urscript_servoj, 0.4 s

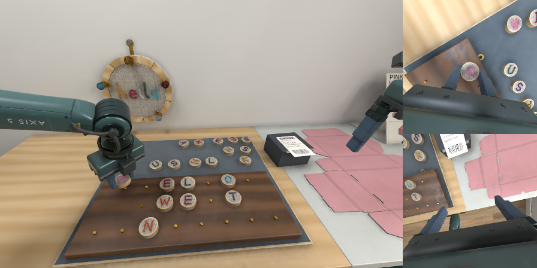R joints 140 79 -106 113 -73 111 -144, 352 -382 229, 14 -1 -99, 0 -100 1, 110. L joints 121 36 -120 114 -86 80 -61, 445 187 75, 19 23 -95, 74 -67 -1, 40. Torso joints 263. Base. Camera 118 -7 412, 85 -6 -53, -7 -100 0
servoj([2.4466, 1.3763, -1.8519, 1.9725, -1.2691, 1.9315, -2.5100]) # right
rq_move(0) # right
servoj([2.1154, 0.6263, -2.1011, 1.9812, -1.5025, 1.3933, -1.0579]) # left
rq_move(162) # left
set_torso([0.263])
set_base([0.000, 0.000, 0.0000])

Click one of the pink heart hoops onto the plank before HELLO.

servoj([2.0656, 0.6199, -2.1254, 1.9907, -1.5608, 1.3539, -1.0237]) # left
rq_move(184) # left
